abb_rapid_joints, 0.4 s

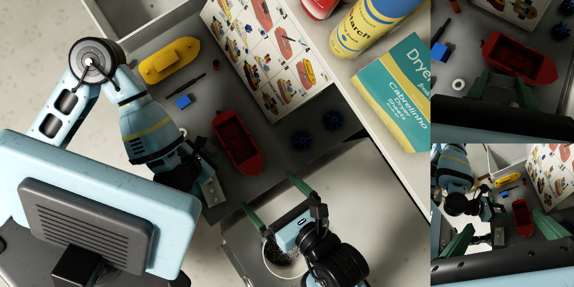R joints 102 43 -30 108 -67 89 -6, 458 -144 317, 5 80 -60, 97 -18 -16, 110. L joints 137 14 -103 127 -113 88 117, 438 24 101, 58 3 -81, 5 -100 0, 49. Torso joints 380. Base. Camera 405 -33 1069, 5 6 -100, 73 -69 0
T_ROB_R: MoveAbsJ [101.5,42.8,-30.0,108.3,-66.8,89.3,-5.6], vmax, fine, tool0;
T_ROB_R: g_MoveTo 110.0;
T_ROB_L: MoveAbsJ [137.1,14.3,-103.3,126.6,-113.4,88.2,117.1], vmax, fine, tool0;
T_ROB_L: g_MoveTo 49.2;
Set_torso [379.6];
Set_base [0.0,0.0,0.0];

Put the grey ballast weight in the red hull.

T_ROB_R: MoveAbsJ [101.9,42.7,-30.0,108.2,-66.7,89.4,-5.5], vmax, fine, tool0;
T_ROB_L: MoveAbsJ [134.7,14.8,-104.7,114.9,-117.5,75.4,96.6], vmax, fine, tool0;
T_ROB_L: g_MoveTo 38.0;
Set_torso [378.1];
Set_base [-0.1,0.2,0.0];
